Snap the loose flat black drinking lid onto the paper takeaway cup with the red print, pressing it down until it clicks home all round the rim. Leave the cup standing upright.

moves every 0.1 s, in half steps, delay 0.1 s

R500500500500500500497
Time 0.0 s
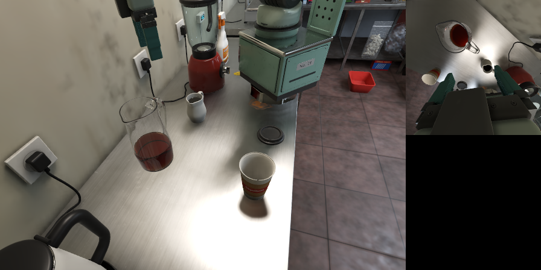C544 R466550384500600500455500589094e525457429

R512508498
R533518493
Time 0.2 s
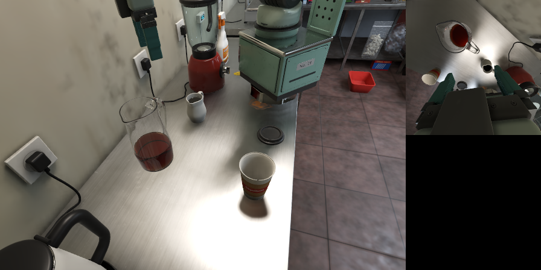C544 R466550384500600500455500589091e525457429

R558530491
R578538492
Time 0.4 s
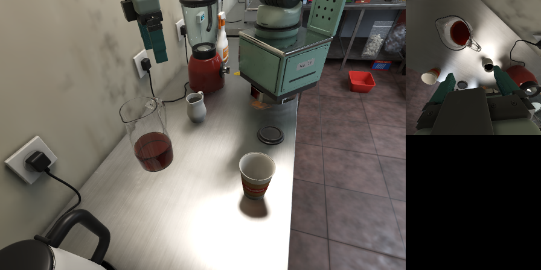C544 R471553383500600500455500589091e526457429

R590542494
R598544496
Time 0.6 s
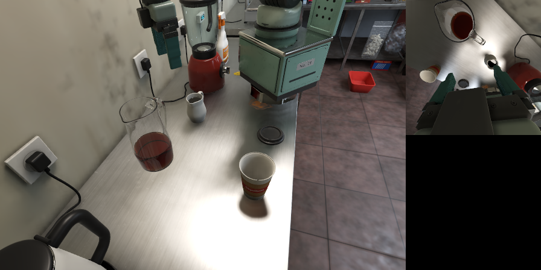C544 R480557382500600500455500589091e529455429

R600546498
R599546500
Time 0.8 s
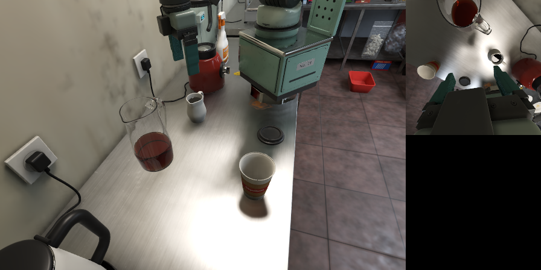C544 R490562382500600500455500589091e533454429

R599546502
R597548503
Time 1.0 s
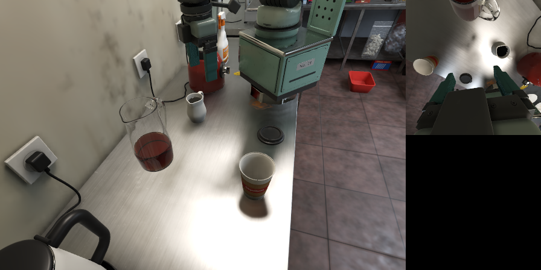C544 R501567381500600500455500589091e537453429

R596550505
R594552505
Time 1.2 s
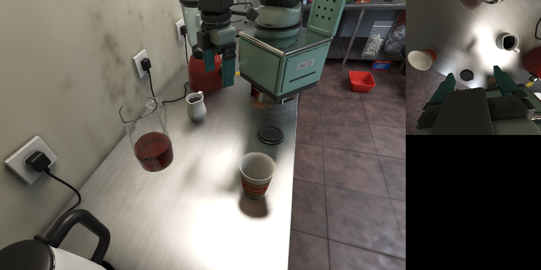C544 R511572382500600500455500589091e540452428

R590556504
R588560506
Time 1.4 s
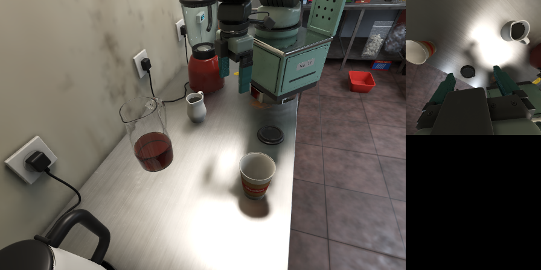C544 R521578382500600500455500589091e542452425

R588566508
R584570509
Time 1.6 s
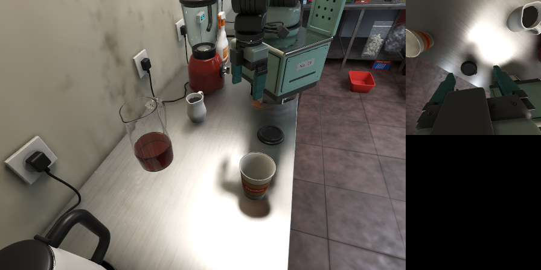C544 R533586383500600500455500589091e545455418

R575574510
R569582513
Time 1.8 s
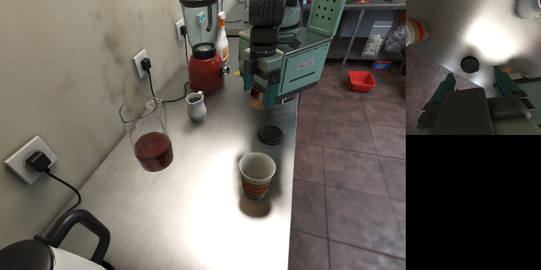C544 R541594384500600500455500589091e548459411

R557582513
R541578513
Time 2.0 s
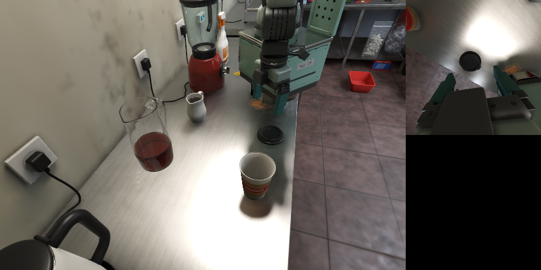C544 R546601385500600500455500589091e549461406

R525564508
R513548506
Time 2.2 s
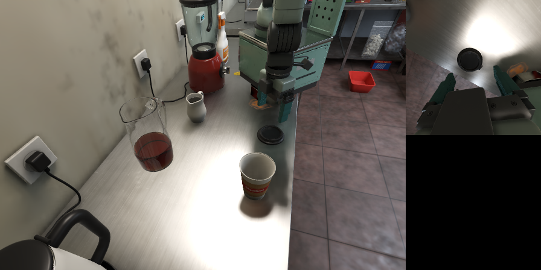C544 R550609386500600500455500589091e551468398

R506526503
hold
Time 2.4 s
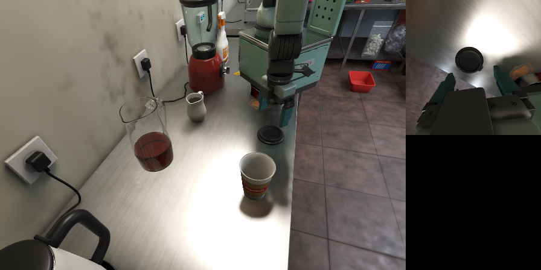C544 R551613387500600500455500589091e552472393

R500502500
hold
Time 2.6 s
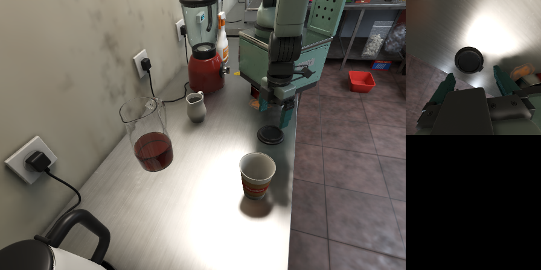C544 R551614387500600500455500589091e552474391

hold
R498502498
R497510491
R498522486
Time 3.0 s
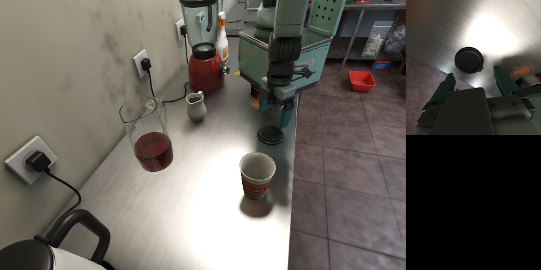C544 R551614387500600500455500589091e551475391

R498538486
R498548486
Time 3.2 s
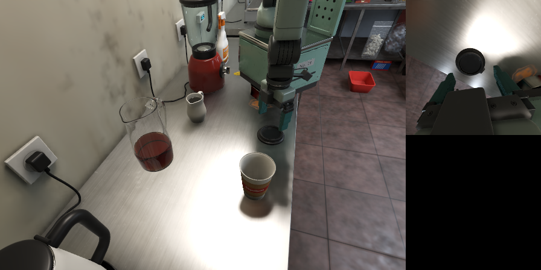C544 R550616385500600500455500589091e551476389

R499546492
R499540496
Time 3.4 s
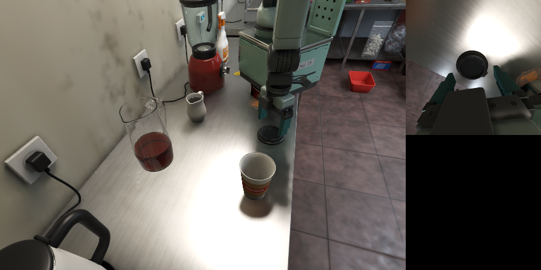C544 R550623384500600500455500589091e550483384

R500528500
R500518498
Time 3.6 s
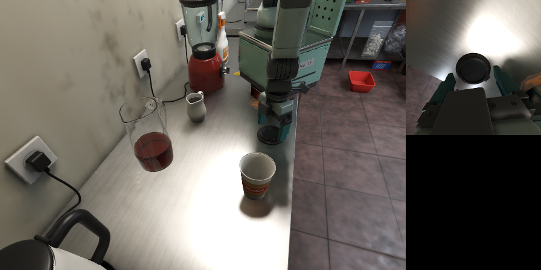C544 R550626383500600500455500589091e550487382

R500508500
hold
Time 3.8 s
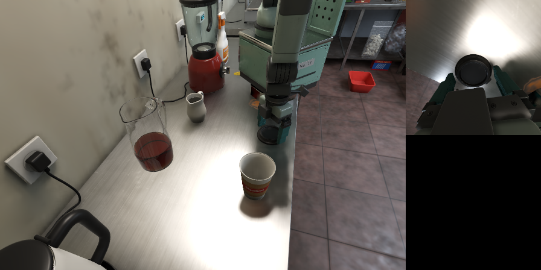C544 R550628383500600500455500589091e550487381

R500500500
R500500500500500500497
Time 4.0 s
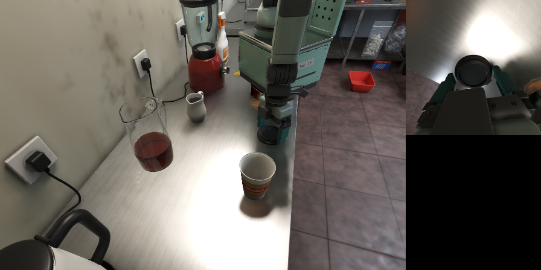C544 R550628383500600500455500589091e550488381

hold
hold
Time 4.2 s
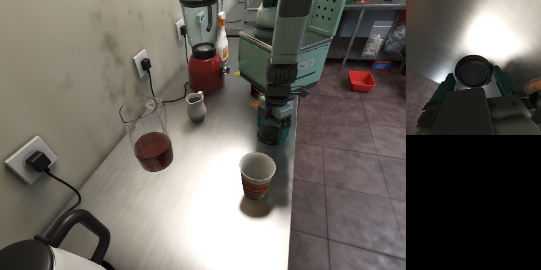C544 R550628383500600500455500589090e550488381

R500500500500500500497
hold
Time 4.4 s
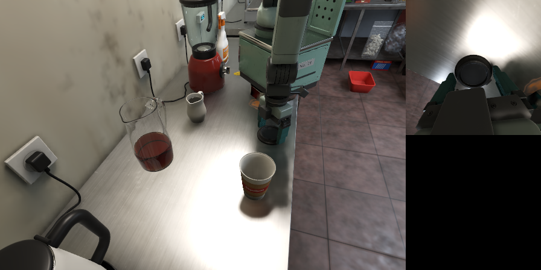C544 R550628383500600500455500589085e550488381

R500500500500500500497
hold
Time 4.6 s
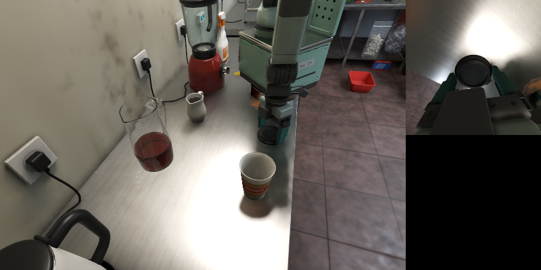C544 R550628383500600500455500589082e550488381

R500500500500500500497
hold
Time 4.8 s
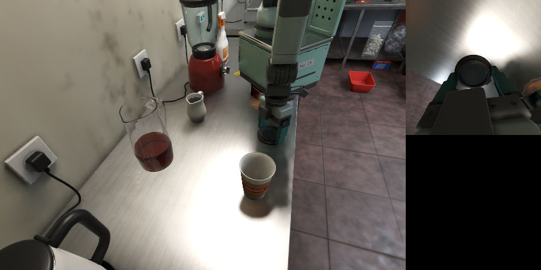C544 R550628383500600500455500589079e550488381

R500500500500500500497
hold
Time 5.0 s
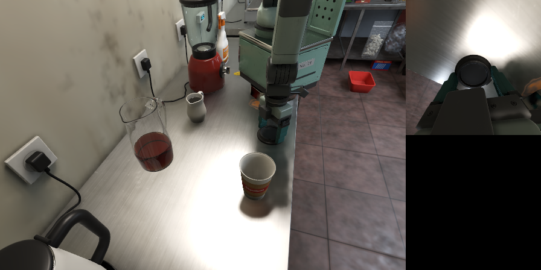C544 R550628383500600500455500589078e550488381

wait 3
R498484498
R497464493
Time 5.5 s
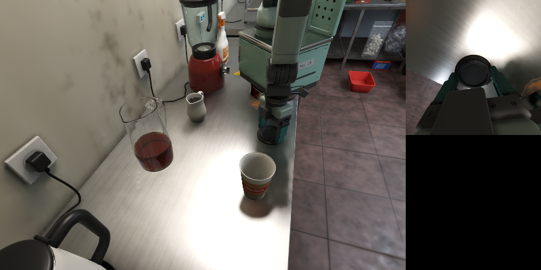C544 R550627383500600500455500589078e550487382

R493442483
R484430471
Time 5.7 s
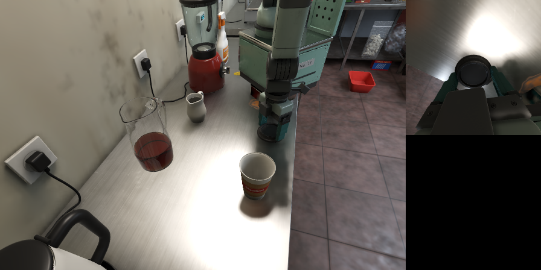C544 R549621382500600500455500589078e550481386

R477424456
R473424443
